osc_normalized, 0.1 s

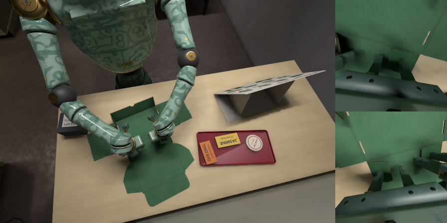R 553 -88 51, -2 14 -99, -9 99 14, 44. L 542 27 25, 1 -16 -99, -8 98 -16, 44. Base. Camera 724 -5 853, -35 15 -92, 35 94 2

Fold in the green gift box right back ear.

[-0.003, 0.003, -0.054, 0.014, -0.007, 0.002, 0.20, 0.000, 0.000, 0.000, 0.000, 0.000, 0.000, 0.20, 0.000, 0.000, 0.000]
